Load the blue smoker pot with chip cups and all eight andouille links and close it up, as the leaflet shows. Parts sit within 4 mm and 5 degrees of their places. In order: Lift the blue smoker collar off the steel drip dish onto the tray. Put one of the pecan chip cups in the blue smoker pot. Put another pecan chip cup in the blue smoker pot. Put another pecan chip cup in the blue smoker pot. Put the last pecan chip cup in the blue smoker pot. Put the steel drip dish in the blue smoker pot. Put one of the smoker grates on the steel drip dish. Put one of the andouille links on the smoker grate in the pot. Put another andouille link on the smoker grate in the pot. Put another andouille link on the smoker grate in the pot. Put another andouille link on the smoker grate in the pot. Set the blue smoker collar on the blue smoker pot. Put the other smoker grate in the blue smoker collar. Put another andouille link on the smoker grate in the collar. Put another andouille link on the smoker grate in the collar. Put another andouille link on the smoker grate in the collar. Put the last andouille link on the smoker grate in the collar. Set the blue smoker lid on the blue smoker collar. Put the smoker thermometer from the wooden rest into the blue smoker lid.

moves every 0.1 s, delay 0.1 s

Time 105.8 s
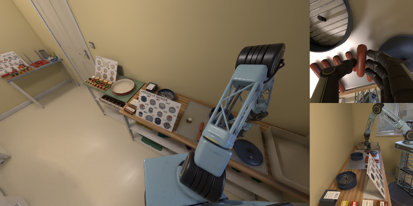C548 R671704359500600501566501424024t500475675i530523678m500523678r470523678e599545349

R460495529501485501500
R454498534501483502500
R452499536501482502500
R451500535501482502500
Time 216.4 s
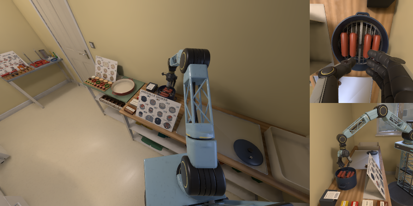C548 R541680477500600500549500587031t500472676i530526678m500525678r470526678e548559374

Ri500501500m500501500r500501500
Rt500491504i500513503m500510503r500514503
Rt500470507i500540506m500530506r500540506
Rt500449504i500571495m500548503r500571495
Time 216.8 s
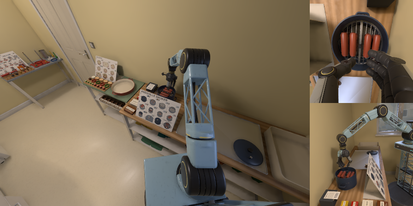C548 R541680477500600500549500587034t500470677i530529679m500528679r470529679e548559374

Rt500445497i500574483m500548498r500574483
Rt500463494m500537494r500550481
Rt500479494
Rt500489496i500516489r500515489
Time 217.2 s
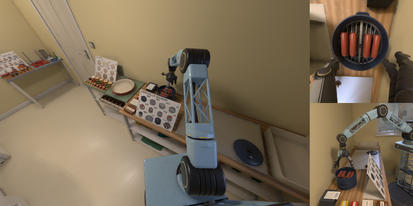C548 R541680477500600500549500587142t500417680i530608670m500581681r470608670e548559374

Ri500512490r500512490
R502500498t500500499m500500499
R510501490500498500500t500506500m500496500
R521502479501495500500t500509500m500492500
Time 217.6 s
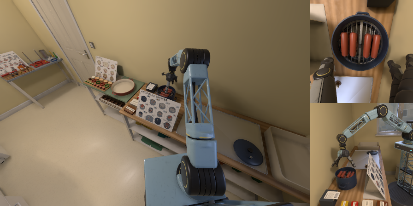C548 R541680476500600500549500587153t500407676i530623658m500590678r470623658e548559374

R532503468501493500500t500509499m500490500
R539505461500491500500t500509499m500490500
R542506459500491500500t500508499m500490499
R543506458500491500500t500507499m500490499
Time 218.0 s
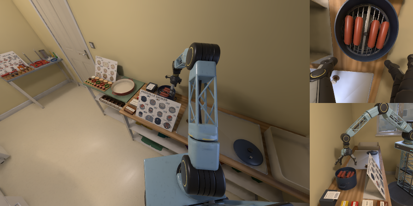C548 R552682465500600501541499591136t500419676i530624657m500578679r470624657e555550368

R542505457500491500500t500507500m500489500
R542506457500491500500t500507500m500490500
R542506458500491500500t500507500m500489500
R543506458499490500500t500508500m500489500
